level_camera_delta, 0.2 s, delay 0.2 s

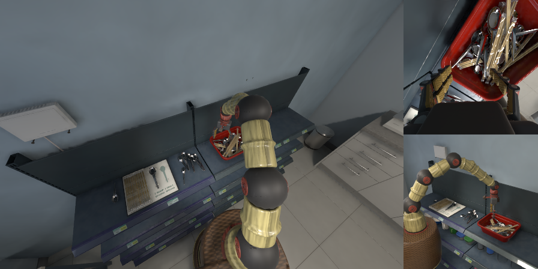R 156 811 678, -1 100 0, 93 1 -37, 100. Base. Camera 957, 0 75 66, 100 0 0

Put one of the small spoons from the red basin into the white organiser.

R514504509501500499500 B500500500
